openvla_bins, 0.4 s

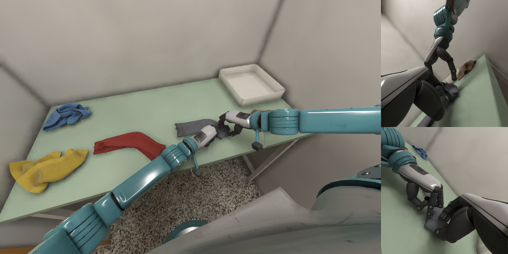R 148 13 570, -15 47 87, -67 -70 26, 26, tips 15 26 124, 21 67 125, 4 67 125. L 110 36 585, 52 5 85, -52 81 26, 0, tips 22 -44 80, 17 -47 124, 6 -44 75. Base. Head -22 52. Camera 1306, 0 -62 -79

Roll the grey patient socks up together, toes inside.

128 138 139 132 125 130 70 128 128 128 128 128 128 128 128 128 128 128 128 128 128 128 0 128 128 128 128 128 128 128 128 128 128 128 128 128 128
